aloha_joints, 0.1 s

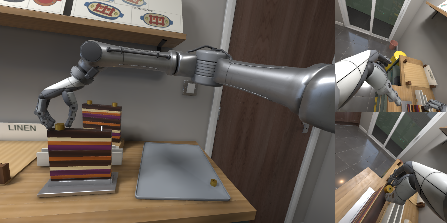R joints 92 43 -76 84 101 -53 -5, 742 -26 219, 0 -1 -100, 45 89 -1, 31, tips 15 27 134, 25 74 135, 6 74 135, -11 75 132. L joints 93 82 -59 125 -108 88 -22, 574 229 371, 64 -49 -59, -36 -87 33, 104, tips 9 10 133, 25 -112 135, 7 -113 135, -11 -113 131. Torso joints 717. Base. Camera 195 89 386, 66 -72 -21, -72 -69 9
[1.621, 1.437, -1.038, 2.181, -1.884, 1.531, -0.391, 1.00, 0.009, 0.010, 0.133, 0.025, -0.112, 0.135, 0.007, -0.113, 0.135, -0.011, -0.113, 0.131, 1.598, 0.754, -1.328, 1.459, 1.769, -0.930, -0.092, 0.29, 0.015, 0.027, 0.134, 0.025, 0.074, 0.135, 0.006, 0.074, 0.135, -0.011, 0.075, 0.132, 0.717, 0.000, 0.000, 0.000]

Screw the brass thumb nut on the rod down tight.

[1.620, 1.438, -1.038, 2.183, -1.885, 1.530, -0.390, 1.00, 0.009, 0.010, 0.133, 0.025, -0.112, 0.135, 0.007, -0.113, 0.135, -0.011, -0.113, 0.131, 1.541, 0.618, -1.120, 1.145, 1.996, -1.253, -0.752, 0.21, 0.016, 0.033, 0.134, 0.025, 0.070, 0.135, 0.006, 0.069, 0.135, -0.011, 0.069, 0.132, 0.718, 0.000, 0.000, 0.000]
